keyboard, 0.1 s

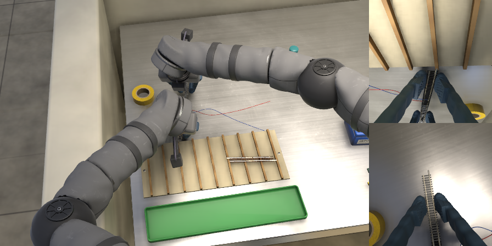R -17 923 833, 10 89 44, 99 -6 -11, 14. L -33 935 688, 6 88 46, -99 0 13, 14. Camera 956, -2 79 61, 100 2 0

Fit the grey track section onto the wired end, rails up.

R> x7 L> x7
